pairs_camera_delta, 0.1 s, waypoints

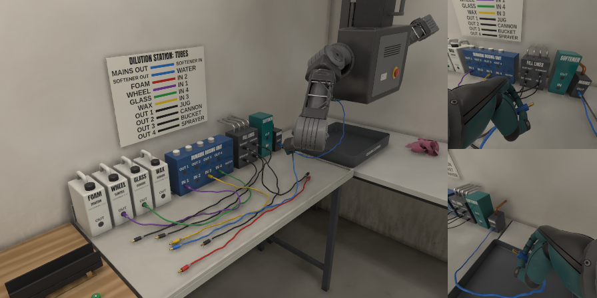R 655 -271 1901, -12 99 -6, -73 -5 68, 1, tips 20 36 106, 19 59 108, 6 46 63, -10 44 56. L 325 11 1550, 19 50 84, 96 9 -27, 2, tips 19 -34 106, 18 -57 107, 6 -45 62, -10 -44 55. Base. Camera 789, -3 -92 -39

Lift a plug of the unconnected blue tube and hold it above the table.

R: position x=+0 y=+0 z=+0 rotation rx=+0.0 ry=+0.3 rz=+0.3 grip=-1 thumb thumb_x=+0 thumb_y=+8 thumb_z=-4 index index_x=+1 index_y=-9 index_z=-5 middle middle_x=+0 middle_y=+0 middle_z=+0 ring ring_x=+0 ring_y=+0 ring_z=-1 | L: position x=+0 y=+0 z=+0 grip=-2 thumb thumb_x=+0 thumb_y=-8 thumb_z=-3 index index_x=+1 index_y=+8 index_z=-4 middle middle_x=+0 middle_y=+0 middle_z=+0 ring ring_x=+0 ring_y=+0 ring_z=+0 | base forward=+0 left=+0 turn_left=+0.0
